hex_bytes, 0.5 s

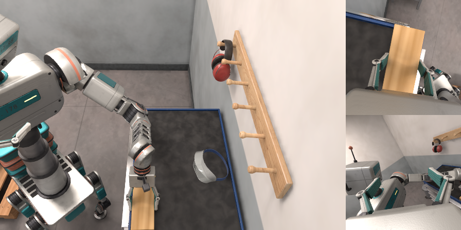R -435 571 513, 35 7 93, 89 30 -36, 144. L -79 1103 488, 1 93 -38, -100 0 -4, 89. Camera 1133, 3 74 67, 100 -4 0

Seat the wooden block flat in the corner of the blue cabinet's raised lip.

8008008008008008000007FD80380D8008008003D5
